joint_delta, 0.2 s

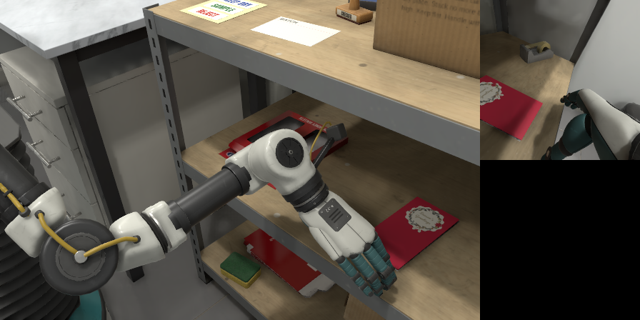R joints 37 41 86 2 -82 96, 562 -592 41, 28 -3 -96, -5 -100 1, 96, tips 15 -12 123, 21 106 124, 4 107 125, -13 107 121, -28 105 102. Torso joints 28. Camera 118 -886 619, 49 65 -58, 75 -65 -9

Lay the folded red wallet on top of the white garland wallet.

R420554573551489554500t500501500i500500500m500500500r500499500l500500500
